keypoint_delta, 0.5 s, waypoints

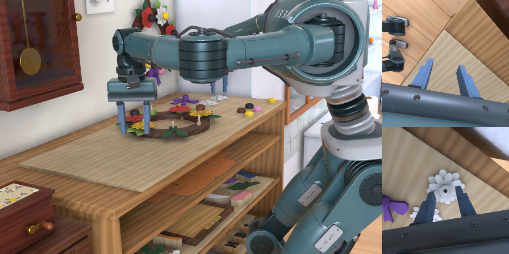R 99 446 2047, 0 100 0, 97 0 25, 38. L -147 347 1184, 0 100 0, -100 0 6, 46. Base. Camera 492, -1 28 96, 100 4 0

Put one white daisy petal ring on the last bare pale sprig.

R501519499535499511462499491 L499500501501500499501499499 B500500500
